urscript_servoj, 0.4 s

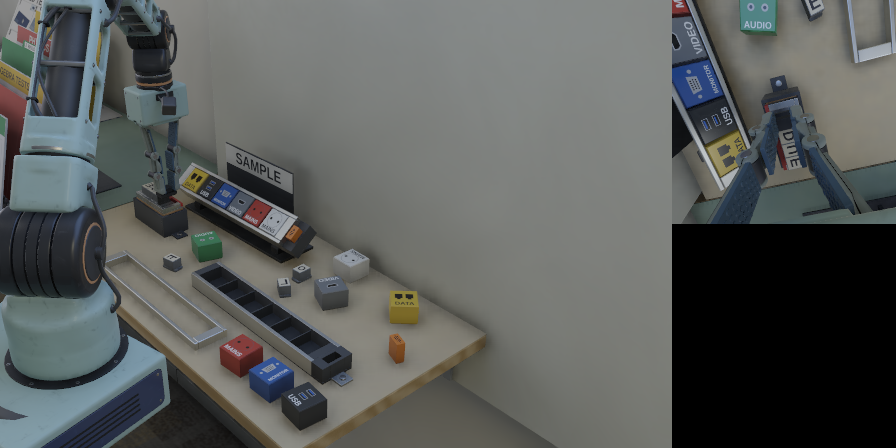R joints -33 36 2 86 -4 61 138, 478 301 107, -2 -5 -100, -98 20 1, 17. Torso joints 294. Base. Camera -423 -736 744, 72 51 -48, 59 -81 2
servoj([-0.5793, 0.6227, 0.0421, 1.5027, -0.0656, 1.0655, 2.4168])
rq_move(224)
set_torso([0.294])
set_base([0.000, 0.000, 0.0000])

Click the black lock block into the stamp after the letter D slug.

servoj([-0.5816, 0.6381, 0.0405, 1.5034, -0.0658, 1.0496, 2.4186])
rq_move(255)
